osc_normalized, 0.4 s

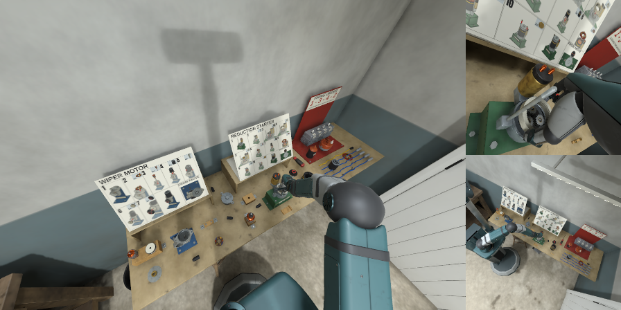R 439 491 146, 0 1 -100, 64 77 1, 42, tips 15 8 124, 15 84 125, 6 45 63. Base. Head 62 50. Camera -24 241 961, 30 57 -77, 88 -47 0

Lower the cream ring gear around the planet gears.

[-0.001, -0.001, -0.082, 0.000, 0.000, 0.000, 0.46, 0.000, 0.000, 0.000, 0.000, 0.000, 0.000, 0.000, 0.000, 0.000, 0.000, 0.000, 0.000, 0.000, 0.000]
